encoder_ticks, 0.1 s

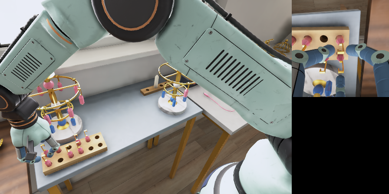R joints -47 49 77 -8 48 -4, 395 444 85, 1 0 -100, 56 83 1, 49, tips 0 -19 147, 16 10 146, -51 30 147. Torso joints 270. Base. Camera -16 363 574, 63 -46 -62, -54 -84 7
1517,2609,2925,1953,2593,2003,49,0,-19,147,16,10,146,-51,30,147,270,0,0,2048

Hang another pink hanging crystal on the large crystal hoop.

1517,2610,2924,1953,2592,2003,49,0,-17,147,15,9,146,-51,30,147,270,0,0,2048
